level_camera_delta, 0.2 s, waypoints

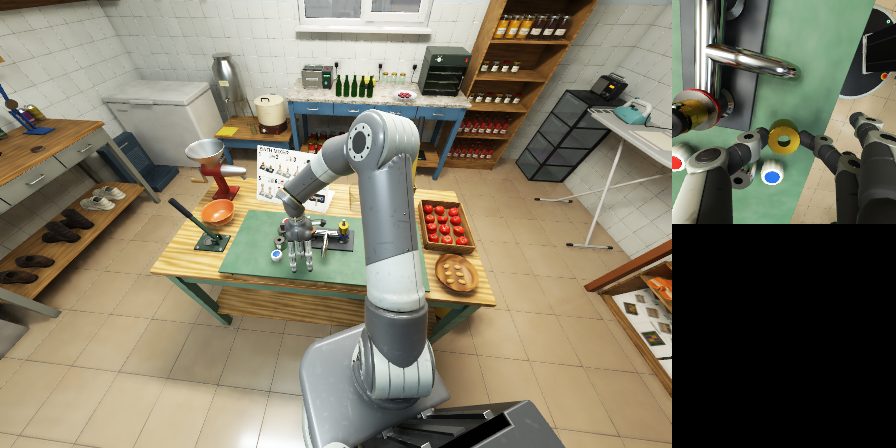R -137 761 530, 1 100 -4, 8 -4 -100, 35, tips 0 -30 176, 30 94 177, 0 28 178, -30 95 177. Base. Head -19 49. Camera 897, 0 75 66, 100 0 0

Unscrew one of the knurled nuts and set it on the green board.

R499535494500500500485t500519494i500500500m500471489r500500500 B500500500 E500500
